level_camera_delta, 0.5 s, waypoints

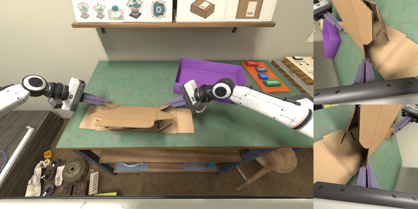R 56 474 375, -66 70 28, -46 -67 58, 3. L -245 469 383, 69 67 27, -47 69 -55, 2. Base. Head 0 52. Camera 515, 0 78 62, 100 0 0

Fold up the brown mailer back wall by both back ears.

R498498501499499505497 L500504497497501498498
